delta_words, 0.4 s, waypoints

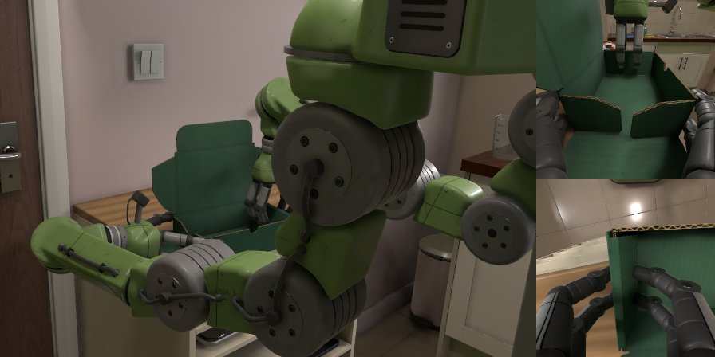R 29 421 1083, 0 100 0, -82 0 -57, 15, tips 19 -17 145, 18 15 145, -18 15 145, -18 -16 145. L -120 421 976, 78 17 61, 62 0 -79, 126, tips 18 79 143, 18 -79 144, -18 -79 144, -18 78 144. Base. Camera 1327, 1 29 96, 100 -5 0

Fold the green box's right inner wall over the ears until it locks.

R right 0 tipaway 0 close 15t500517492i500476488m500475487r500527486 L right 0t500500500i500500500m500500500r500500500 B500500500
